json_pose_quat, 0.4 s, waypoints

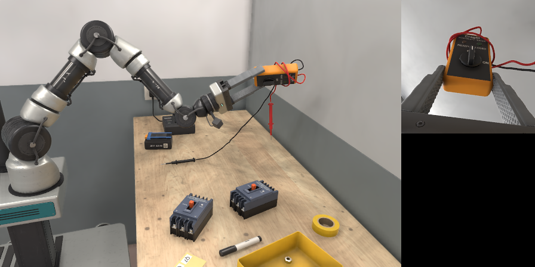R 742 -57 373, 90 -9 43, 40 58 -71, 76. Camera 258 -973 617, 27 88 -40, 96 -29 0
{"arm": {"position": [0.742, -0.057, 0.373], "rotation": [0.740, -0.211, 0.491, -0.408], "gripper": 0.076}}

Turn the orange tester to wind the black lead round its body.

{"arm": {"position": [0.703, -0.025, 0.528], "rotation": [0.718, -0.196, 0.610, -0.273], "gripper": 0.066}}
